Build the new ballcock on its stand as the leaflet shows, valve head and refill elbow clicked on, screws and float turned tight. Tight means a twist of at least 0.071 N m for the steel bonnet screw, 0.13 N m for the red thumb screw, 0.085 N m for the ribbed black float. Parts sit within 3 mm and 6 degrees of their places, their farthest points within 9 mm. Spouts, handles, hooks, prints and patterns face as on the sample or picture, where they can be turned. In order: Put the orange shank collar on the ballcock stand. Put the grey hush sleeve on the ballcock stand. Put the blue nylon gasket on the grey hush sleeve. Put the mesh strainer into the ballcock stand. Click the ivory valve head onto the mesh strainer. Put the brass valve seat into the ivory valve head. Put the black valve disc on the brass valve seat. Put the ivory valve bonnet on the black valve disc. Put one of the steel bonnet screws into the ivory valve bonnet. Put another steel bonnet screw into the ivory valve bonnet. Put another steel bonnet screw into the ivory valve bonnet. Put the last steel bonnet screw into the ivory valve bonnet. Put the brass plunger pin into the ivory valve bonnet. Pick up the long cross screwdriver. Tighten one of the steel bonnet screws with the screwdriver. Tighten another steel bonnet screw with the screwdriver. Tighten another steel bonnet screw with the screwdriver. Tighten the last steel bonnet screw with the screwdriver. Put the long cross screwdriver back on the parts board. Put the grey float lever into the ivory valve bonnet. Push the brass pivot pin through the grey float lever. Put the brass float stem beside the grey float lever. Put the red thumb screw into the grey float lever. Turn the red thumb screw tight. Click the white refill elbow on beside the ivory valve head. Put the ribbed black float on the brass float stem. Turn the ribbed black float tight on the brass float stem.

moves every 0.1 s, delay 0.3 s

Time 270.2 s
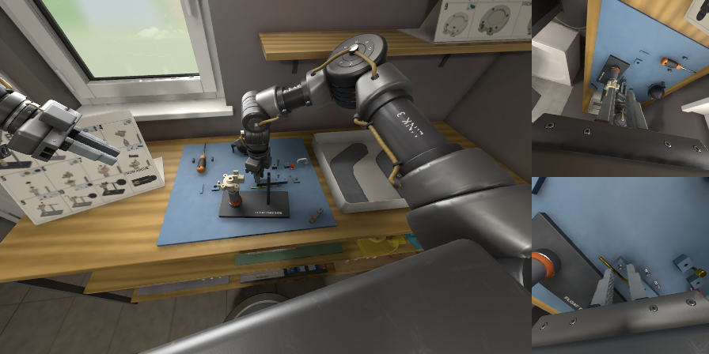C549 R496633364500600499539500592016e547532349 L417568327554583516472500596018e358517255 E484550

hold
hold
R500500500500500500486
hold
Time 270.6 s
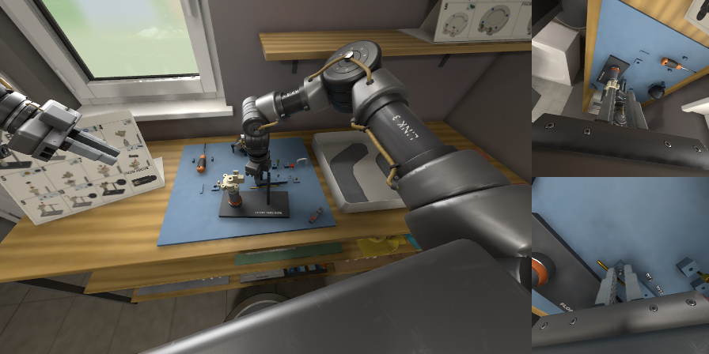C549 R496635365500600500539500592014e546534349 L417568327554583516472500596018e358517256 E484550

hold
hold
hold
hold
hold
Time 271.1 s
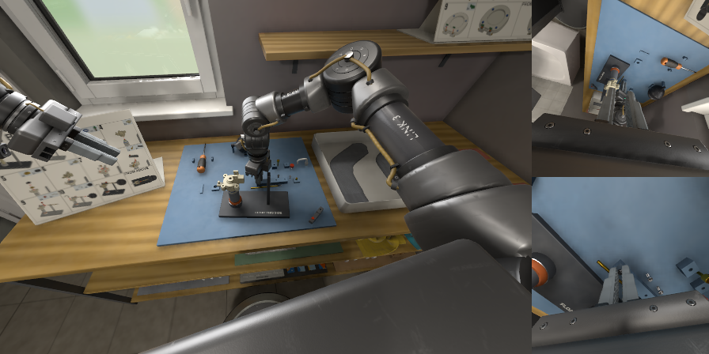C549 R496636365500600500539500592007e546534349 L417568327554583516472500596018e358517256 E484550

hold
R500489499
R499478499
R494469501500502500500
R489465501499505500500
R482461500499507500500
R477458497500508500500
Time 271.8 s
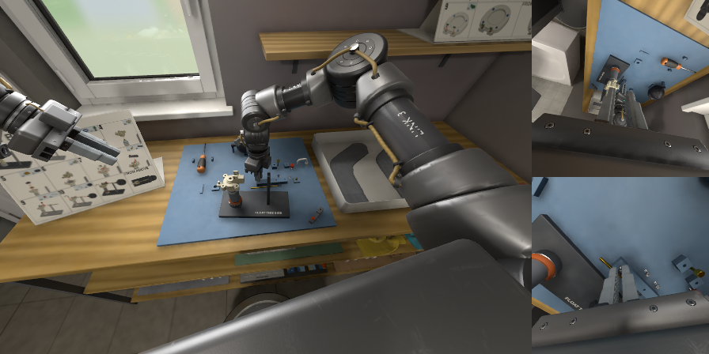C549 R495630364500600500539500592007e547531348 L417568327554583516472500596018e358517255 E484550

R473458492500509499500
R471459486500510499500
R470462480500510500500
R471467474500510500500
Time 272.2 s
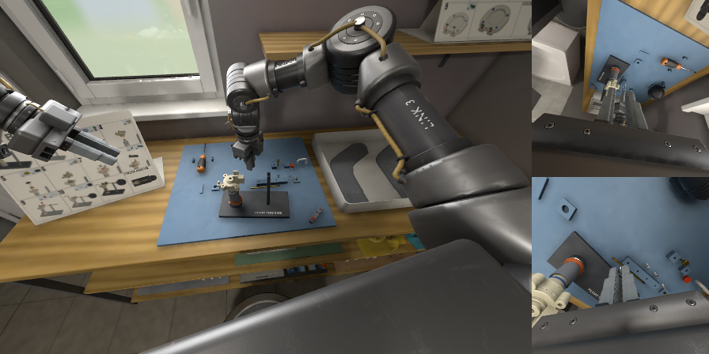C549 R486611363500600500550500587007e541520344 L417568327554583516472500596018e358517255 E484550

R473475468500509500500e479479483
R476482462499509500500e481478482
R483492457500509500500
R492502457500508500500
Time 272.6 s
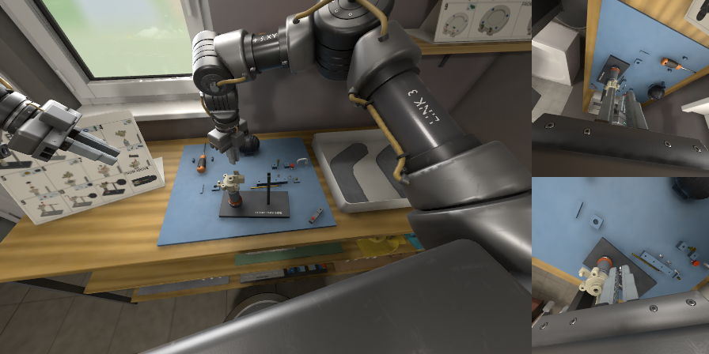C549 R475599355500600500561500580007e534514340 L417568327554583516472500596018e358517256 E484550

R499511469499506500500
R502514484499504500500
R502511494
R501505498
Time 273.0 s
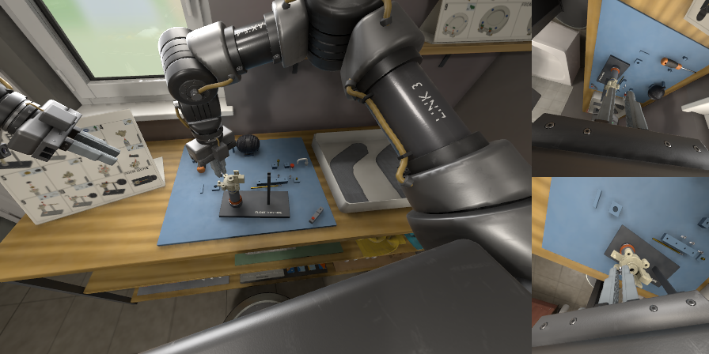C549 R469596338500600500570499572007e529509335 L417568327554583516472500596018e358517256 E484550

hold
hold
hold
hold
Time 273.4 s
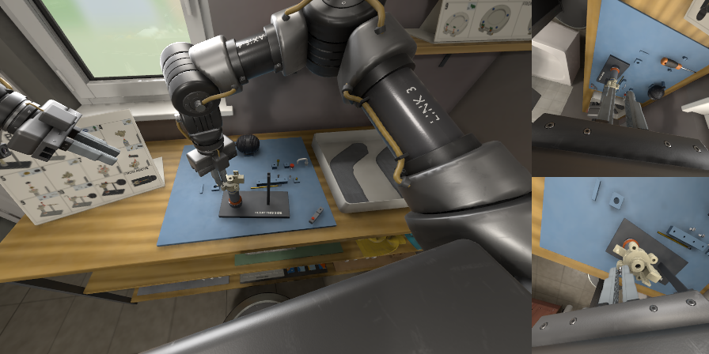C549 R470600335501600499571500570007e529511336 L417568327554583516472500596018e358517255 E484550

hold
R500501500
R501501499500500501500
R501502500
hold
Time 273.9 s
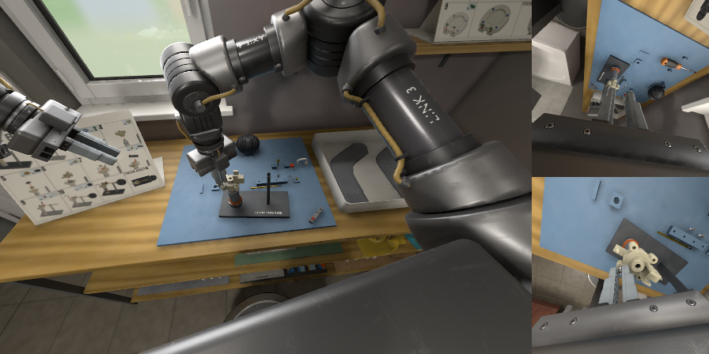C549 R470600335501600499571500570007e528511336 L417568327554583516472500596018e358517256 E484550

R500501500
R500501499
R500502499
R500503500
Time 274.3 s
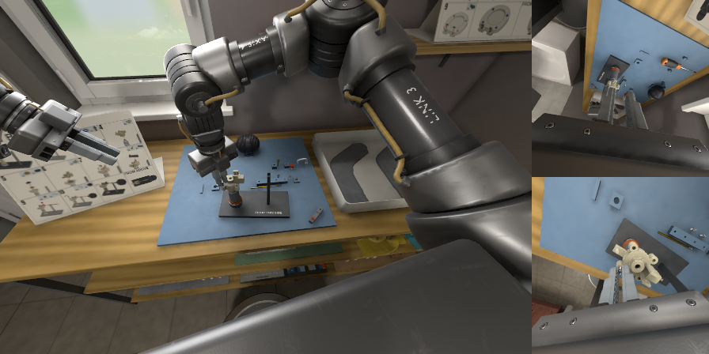C549 R470601335500600499571501570007e529512337 L417568327554583516472500596018e357517256 E484550

R500504500
R500504500
R501505500
R501505500
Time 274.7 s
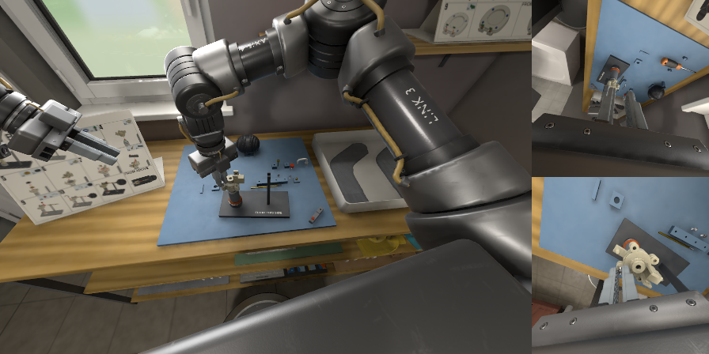C549 R470602335500600499571501570007e529513337 L417568327554583516472500596018e358517256 E484550

R500504500
R500500500
hold
hold
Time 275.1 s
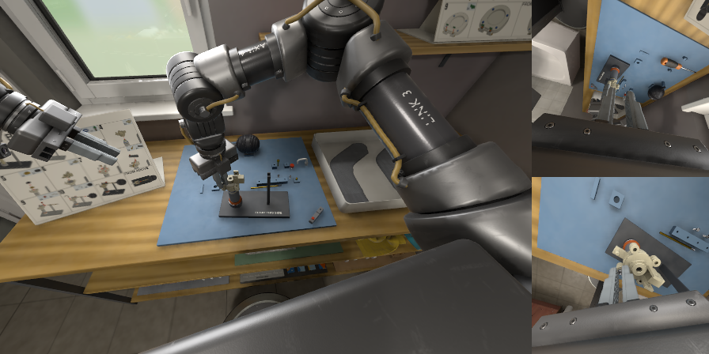C549 R470603335500600499571501570007e529514337 L417568327554583516472500596018e358517256 E484550

hold
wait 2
R500500500499500500510
R500500500499500500505
hold
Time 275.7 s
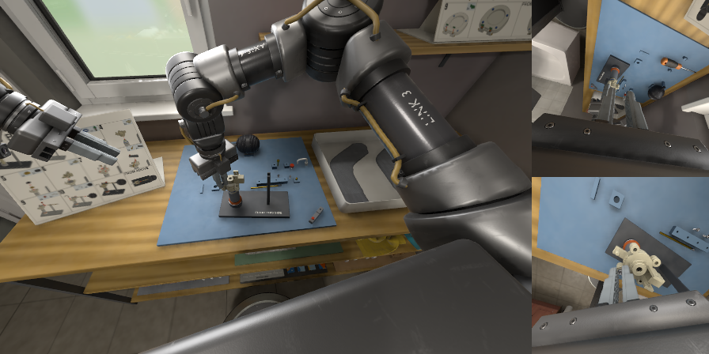C549 R470603335500600499571501570008e529514337 L417568327554583516472500596018e358517256 E484550

hold
hold
hold
hold
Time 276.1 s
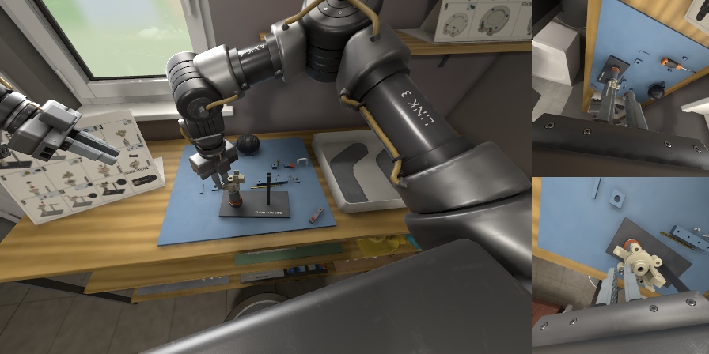C549 R470603335500600499571501570013e529514337 L417568327554583516472500596018e358517256 E484550

hold
R501492500500500500503
R501484500
R500477500
R502476501501501500500
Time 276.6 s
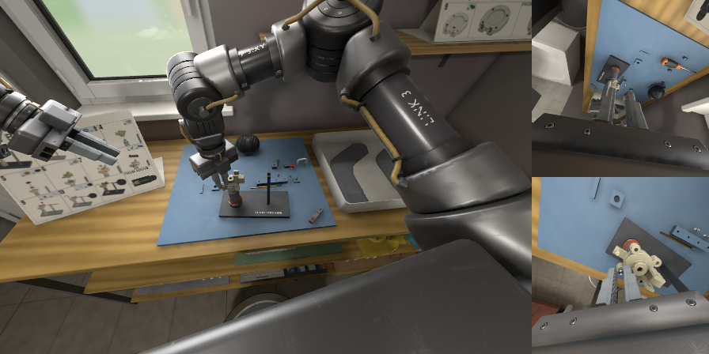C549 R470603335500600498571501570013e529514337 L417568327554583516472500596018e358517256 E484550

R511478510500504500500
R522484521500508500500e522485501
R531493530500512500500e528487503
R535501534500514500500e530495507
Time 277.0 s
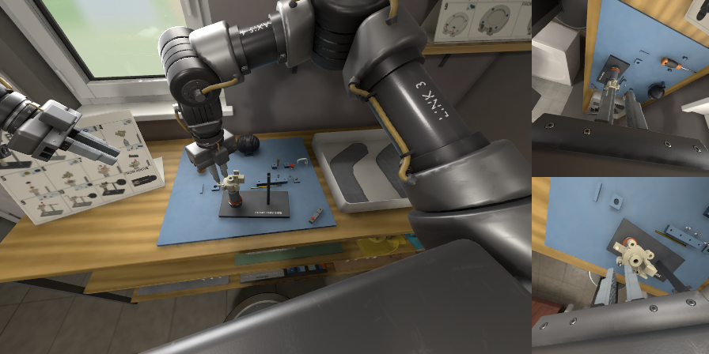C549 R471594336500600499572501569016e530509336 L417568327554583516472500596018e358517256 E484550

R535512533500514500500
R534521532500514500500
R530529529500514500500
R528535527500514499500
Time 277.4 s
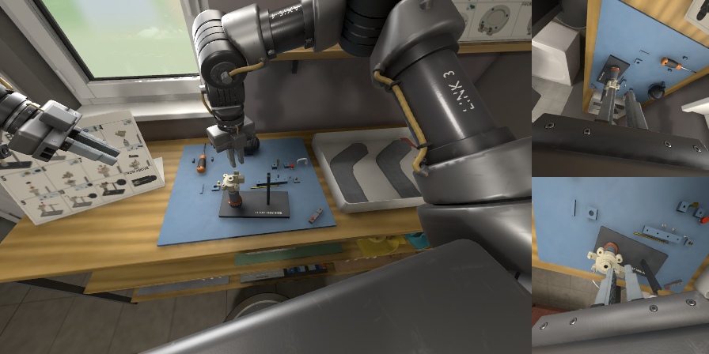C549 R485593350499600499584501554016e544506339 L417568327554583516472500596018e357517256 E484550

R524538523500514499500
R523541521501514500500
R520542520501514500500
R519542518501514500500
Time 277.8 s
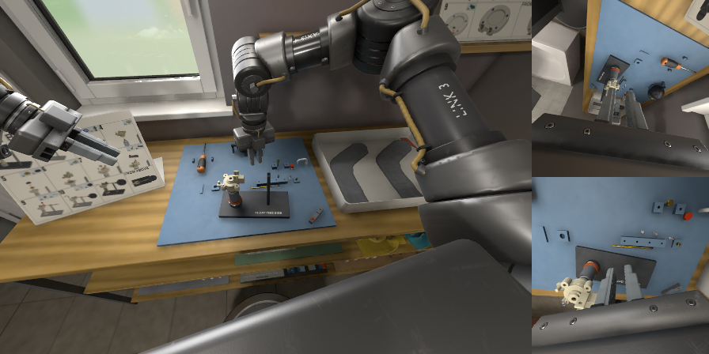C549 R495605360500600499592501538016e551513343 L417569327554583516472500596018e357517255 E484550

R516537515500512500500
R514531512500510500500
R508518507
R502506502501502500500
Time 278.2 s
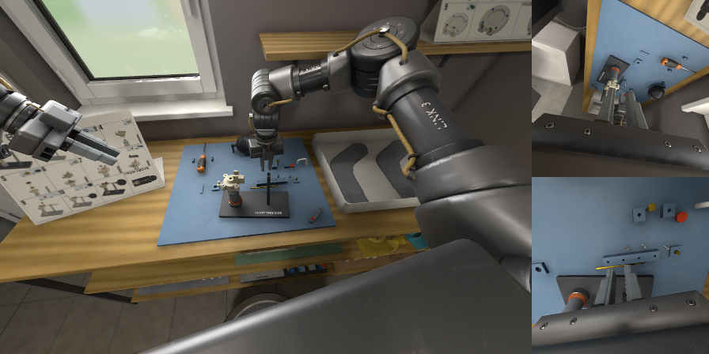C549 R503622368500600499598501519016e556526348 L417569327554583516472500596018e357517255 E484550

hold
hold
hold
hold
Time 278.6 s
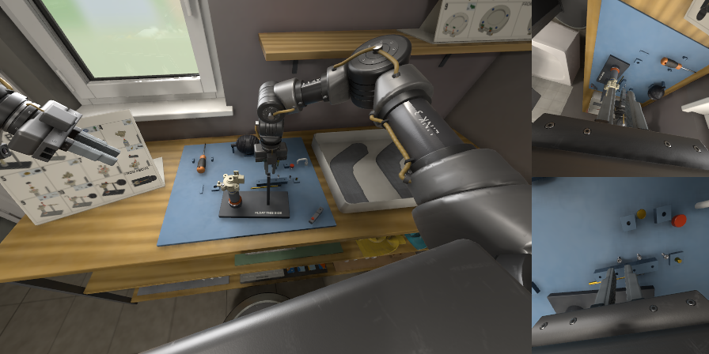C549 R506629370499600499599501512016e558532350 L417569327554583516472500596018e357517255 E484550

R501507504
R500514506
R500517505
R500514503
R500511502
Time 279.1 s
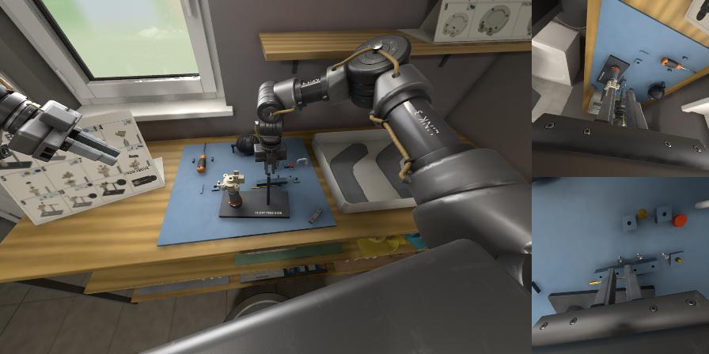C549 R506629371499600500599501512016e558533350 L417569327554583516472500596018e357517256 E484550

R500508500
R500504500
hold
hold
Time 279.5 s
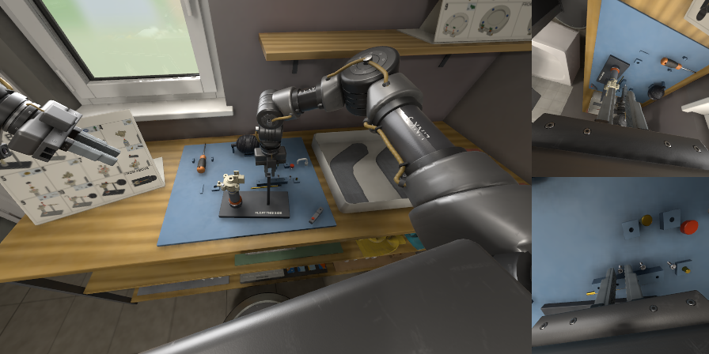C549 R506636372500600499599500512016e556537351 L417569327554583516472500596018e358517255 E484550

hold
R501500500500500500484
hold
hold
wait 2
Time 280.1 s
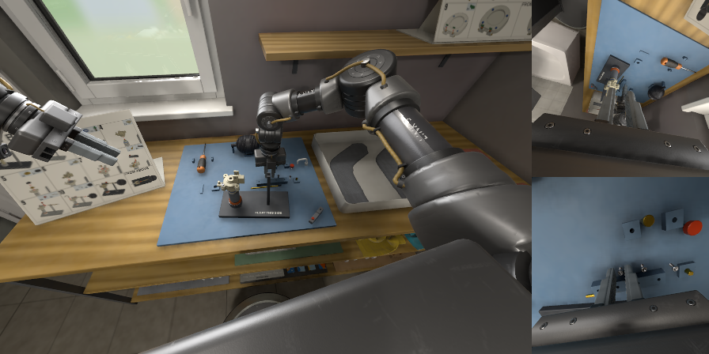C549 R506637373500600500599500512016e556538351 L417569327554583516472500596018e358517256 E484550

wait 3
R500489500
R499478500
R493470499500499500500
R486468498
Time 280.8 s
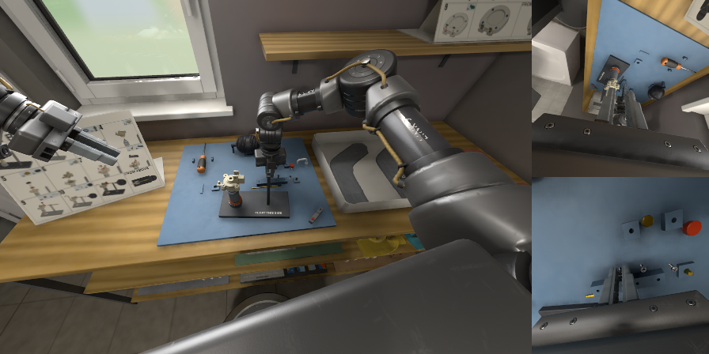C549 R506637373500600500599500512008e556538351 L417569327554583516472500596018e358517256 E484550

R477463498500498500500
R470460497500497500500
R467460495499497500500
R466461492499497500500
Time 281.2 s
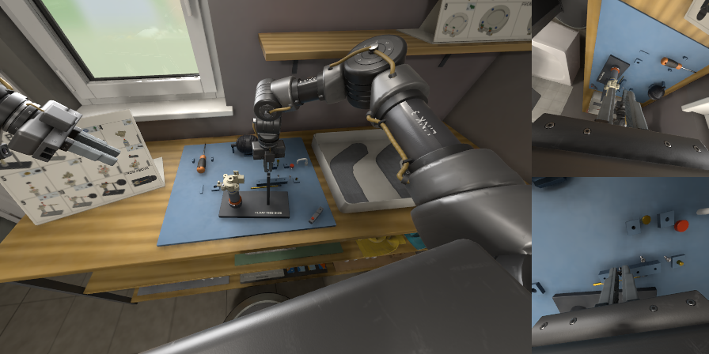C549 R503626372499600500599501513008e555531350 L417569327554583516472500596018e357517256 E484550

R465465486500497500500
R465470480500496500500
R467477472e474482485
R469483465500497500500e478479484
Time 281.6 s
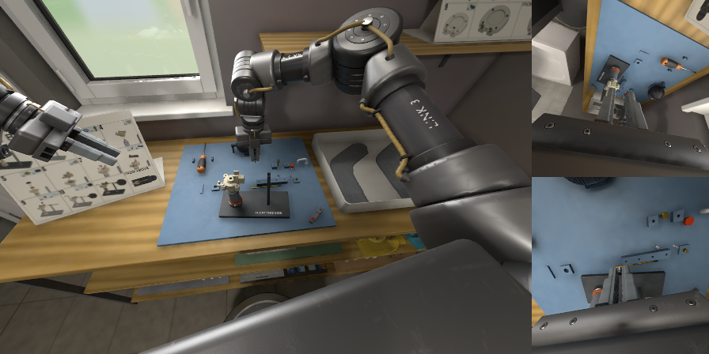C549 R489608370499600499598501518008e542520344 L417569327554583516472500596018e358517256 E484550

R474490459500497501500e484483487
R480496459499497501500
R487504469
R493508482499499500500
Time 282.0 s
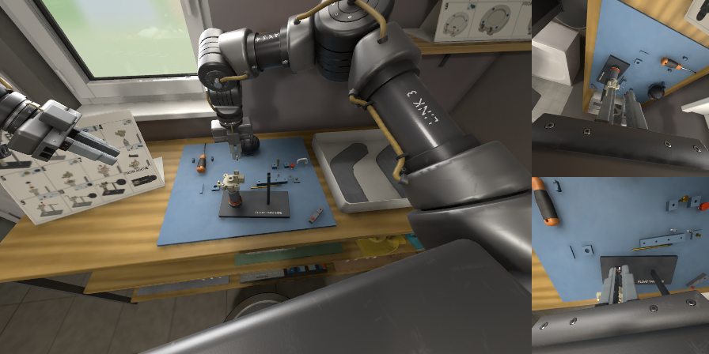C549 R477599359500600499598500522008e534514339 L417568327554583516472500596018e358517255 E484550

R497507492
R499504497
hold
hold
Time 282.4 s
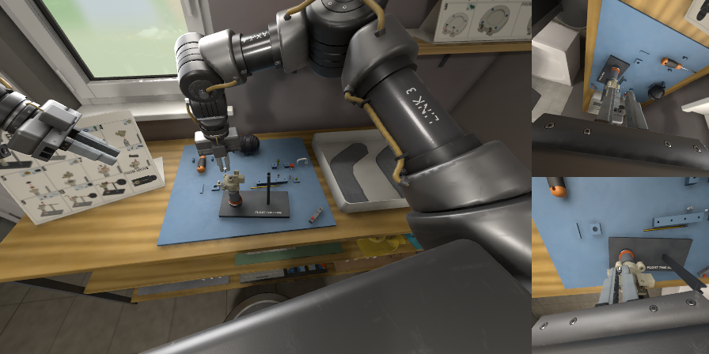C549 R471600347499600499597501524008e530512337 L417568327554583516472500596018e358517256 E484550

hold
hold
hold
hold
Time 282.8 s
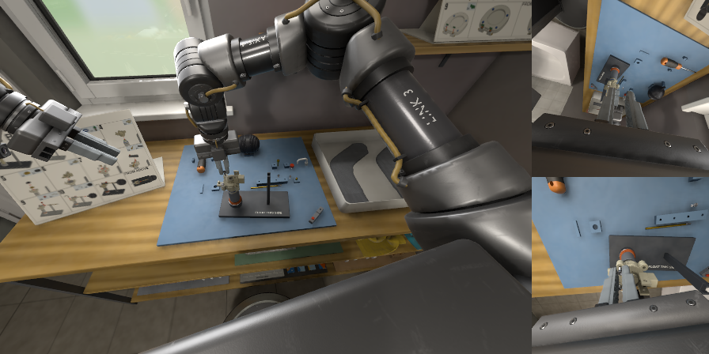C549 R470601346499600498597501525008e530513337 L417568327554583516472500596018e358517256 E484550

R501500500
R501501500
hold
R500502501
hold
R500502500
R500503499
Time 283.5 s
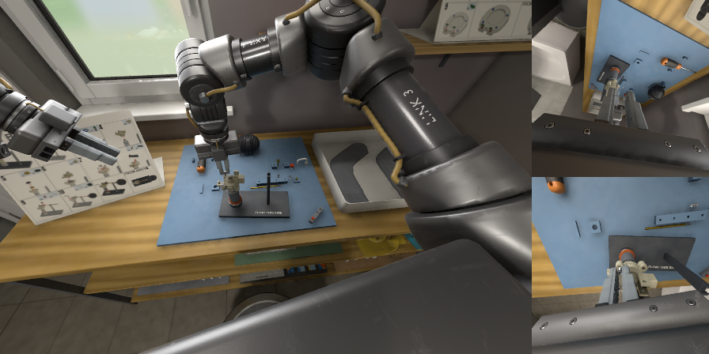C549 R470601346499600498597501525008e530513338 L417568327554583516472500596018e358517256 E484550

R500504499
R500504500
R500505500
R500505500
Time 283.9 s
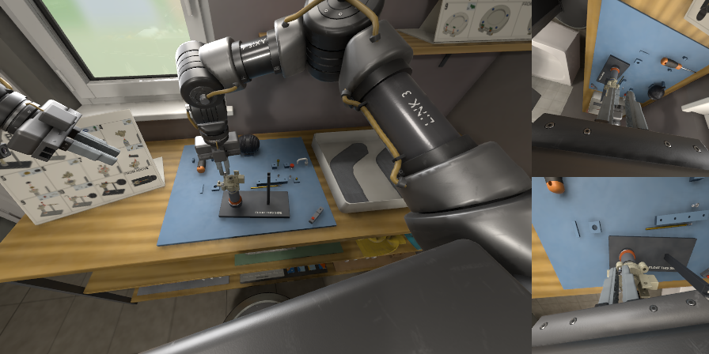C549 R470602346499600498597501525008e530514338 L417568327554583516472500596018e358517256 E484550

R500504500
R500500500
hold
hold
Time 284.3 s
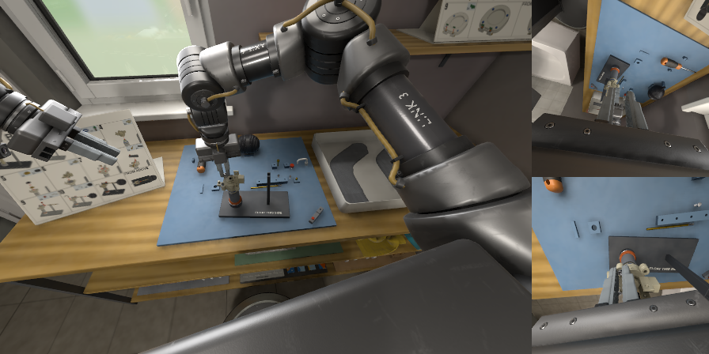C549 R470604346499600498597501525008e529515338 L417568327554583516472500596018e358517256 E484550

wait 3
R500500500500500500510
R500500500500500500505
hold
hold
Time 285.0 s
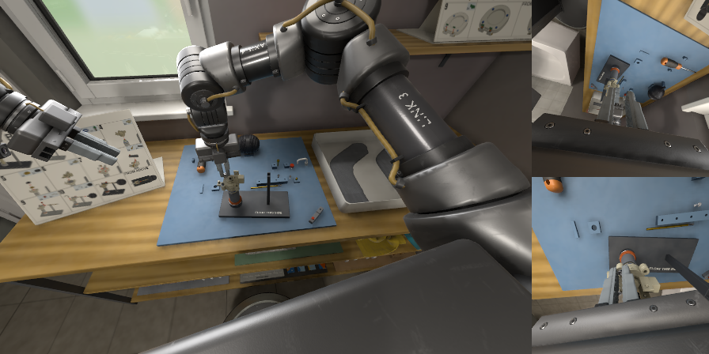C549 R470604346499600498597501525008e529515338 L417568327554583516472500596018e358517256 E484550

hold
hold
R501492500
R501483499
R500477499500500500503
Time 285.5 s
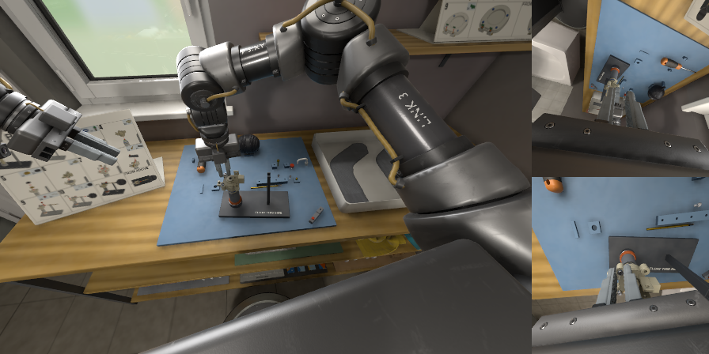C549 R470604346499600498597501525013e529515338 L417568327554583516472500596018e358517256 E484550

R502478501
R514487508500501500500
R528500516500502500500
R538514522500502500500
